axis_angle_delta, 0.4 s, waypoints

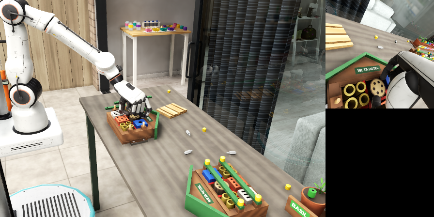R 508 -211 61, 0 0 -100, 71 -70 0, 32, tips 23 28 156, 24 99 157, 9 63 90, -14 60 80, -31 59 73. Base. Camera 46 -1358 720, 42 79 -44, 89 -45 4

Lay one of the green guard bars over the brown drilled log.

position: 0.0 0.0 0.0; gripper: 3.1; thumb: 0.0 0.2 0.0; index: -0.1 0.3 0.1; middle: 0.0 -0.2 1.2; ring: 0.0 -0.2 0.7; little: 0.1 -0.2 0.6
base: 0.0 0.0 0.0
